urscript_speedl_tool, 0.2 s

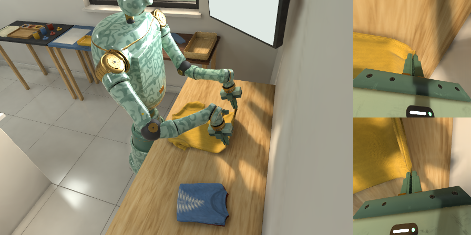R 172 927 724, 33 94 -8, 88 -34 -33, 4. L 263 929 986, 30 94 -15, 90 -33 -30, 3. Base. Camera 1015, -6 71 70, 100 9 0

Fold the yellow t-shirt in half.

speedl(in_tool([-0.004, -0.031, 0.083, 0.00, 0.00, 0.00]), a=5) # right
rq_move(249) # right
speedl(in_tool([0.003, -0.030, 0.086, 0.00, 0.00, 0.00]), a=5) # left
rq_move(251) # left
set_base([0.000, 0.000, 0.00])
